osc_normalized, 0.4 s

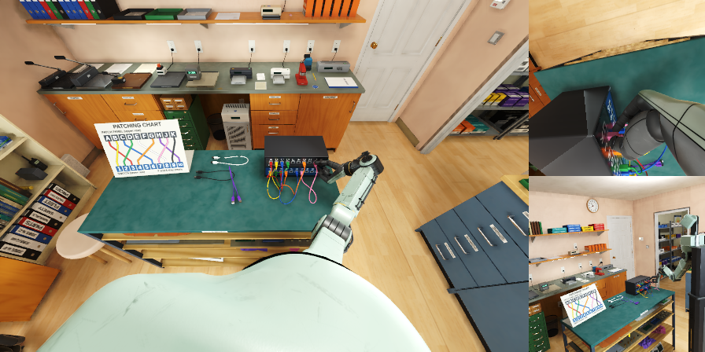R 759 102 994, 26 95 -16, -19 -11 -98, 0, tips 17 47 147, 21 75 150, 8 54 76, -14 52 67. Base. Head 30 52. Camera 96 38 1676, 53 31 -79, 50 -87 0

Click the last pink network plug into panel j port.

[0.000, 0.000, 0.000, 0.000, 0.000, 0.000, 0.95, 0.001, -0.028, -0.001, -0.007, 0.027, 0.000, 0.000, 0.000, 0.000, 0.000, 0.000, 0.000, 0.000, 0.000, 0.000, 0.000, 0.000]
